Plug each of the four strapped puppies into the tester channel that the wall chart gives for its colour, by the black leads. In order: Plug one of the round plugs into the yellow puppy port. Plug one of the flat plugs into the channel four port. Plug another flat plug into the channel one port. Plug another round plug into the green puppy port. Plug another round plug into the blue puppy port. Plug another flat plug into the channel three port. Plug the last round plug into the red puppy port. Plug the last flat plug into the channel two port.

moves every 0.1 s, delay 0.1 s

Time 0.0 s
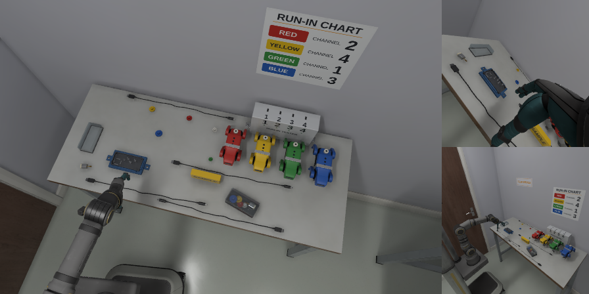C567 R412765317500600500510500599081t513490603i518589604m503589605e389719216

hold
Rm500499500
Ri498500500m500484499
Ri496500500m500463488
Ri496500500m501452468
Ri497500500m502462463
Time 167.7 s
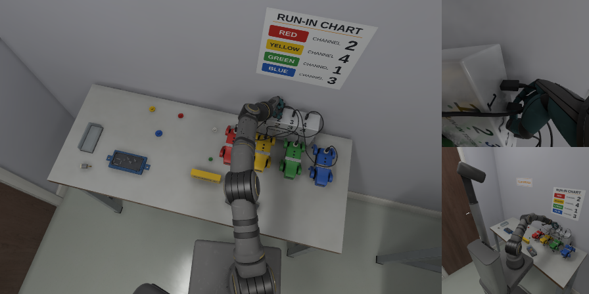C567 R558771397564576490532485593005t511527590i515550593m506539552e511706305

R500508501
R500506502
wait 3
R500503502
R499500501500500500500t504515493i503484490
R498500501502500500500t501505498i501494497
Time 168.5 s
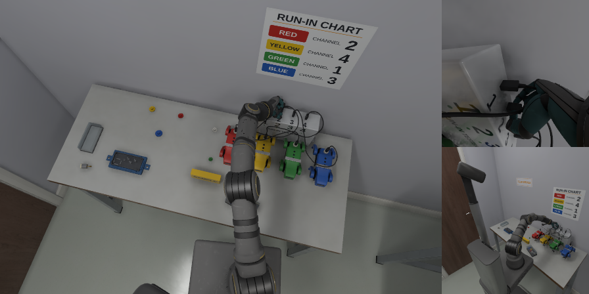C567 R558770397564577490532486594005t511527590i515550593m506539552e512706305

R497501501504500499500t500499500i500501500
R496501500505499499500
R496501500505499499500t500498500i500502500
R498501499504500499500t500497500i500502500
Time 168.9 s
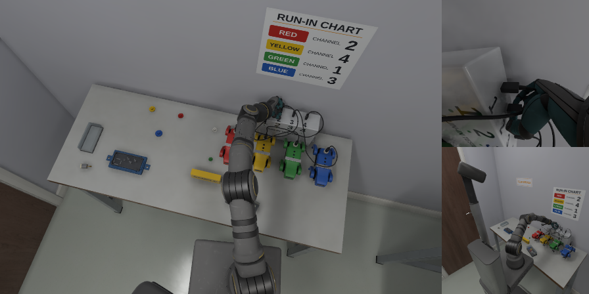C567 R557771397564576493532482593007t511525590i515551593m506538552e510706304

R498500500i499502499
R497496499t501492501i499510498m500499504
R495491499500500499500t502498500i499504499m500499505
R491482497500500498500t502494501i499508499m500498506
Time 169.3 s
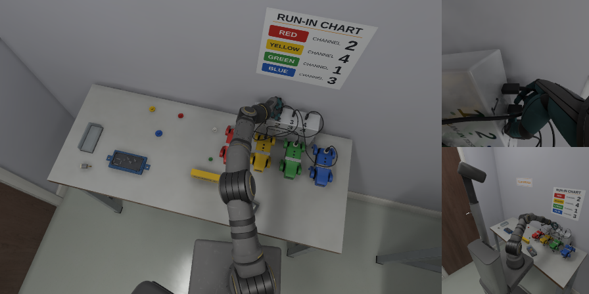C567 R556770397565576495532479592014t511520591i514556592m506538554e508705304

R488473496500500497500t500491500i499512499m500499506e490486491
R485464492500500495500t500490500i498513499
R482456488500500494500t501499500i500502500m500500504
R480453480499500494500t501498500i500502500
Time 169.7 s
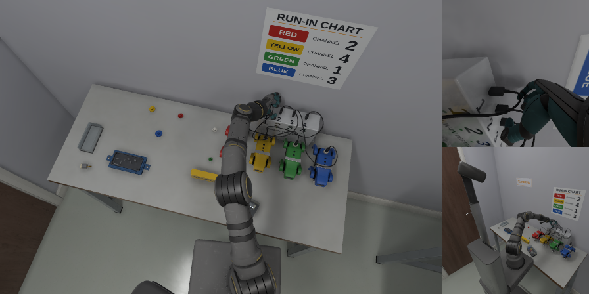C567 R552761396568574495531477592028t512511591i513568591m506536560e505701301

R478455471499500494500t501494504i500505505
R477462459t500490507i500508507
R476469450e487461456
R477476446500501499500i500504504e492463454
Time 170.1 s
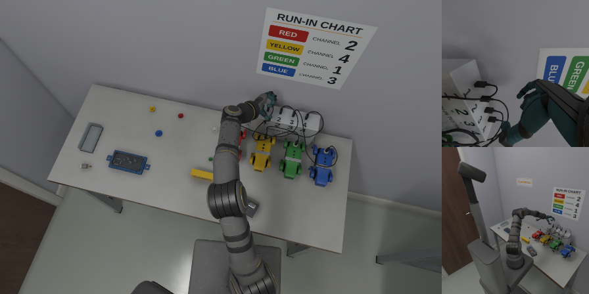C567 R543746384572569496529476593038t513504597i513574598m506536562e500686288

R479481447t500498502e497468456
R483486456
R488491466
R493495480
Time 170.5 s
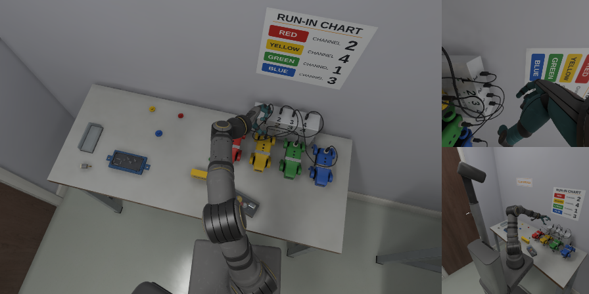C567 R536740368572569496529475593041t513502599i513576600m506536562e500677275

R497498490
hold
hold
hold
